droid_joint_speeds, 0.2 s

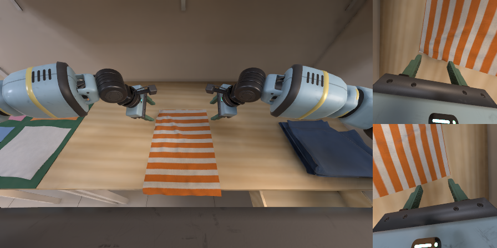R joints 113 40 -91 106 69 -62 -23, 575 -118 916, 41 28 -87, 91 0 42, 64. L joints 120 44 -101 107 74 -56 -25, 573 152 912, 40 -27 -88, -91 1 -41, 65. Torso joints 403. Base. Head 0 52. Camera 192 0 1302, 62 0 -78, 0 -100 0

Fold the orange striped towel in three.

[0.00, 0.00, 0.00, -0.01, 0.00, 0.00, 0.00, 0.41, 0.00, 0.00, 0.00, -0.01, 0.00, 0.00, 0.00, 0.41, 0.000, -0.258, 0.027, 0.00, 0.00, 0.00]
